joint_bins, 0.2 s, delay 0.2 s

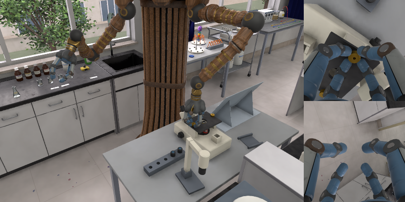R joints -86 -40 104 133 29 -91 109, 623 -520 468, 67 -21 -71, -20 -98 10, 50, tips 0 -35 179, 35 0 179, 0 35 179, -35 0 179. L joints 45 97 -140 115 71 -42 -158, 526 291 183, 0 0 -100, 59 -81 0, 24, tips 0 22 178, 21 0 179, 0 -22 179, -22 0 179. Torso joints 582. Base. Camera 1736 310 1073, -83 -19 -52, -22 98 -2

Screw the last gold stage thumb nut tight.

128 128 128 128 128 128 128 65 128 128 128 128 128 128 128 128 128 128 128 128 138 117 138 128 122 113 201 41 128 128 128 129 128 128 128 127 128 127 128 128 128 128 128 128
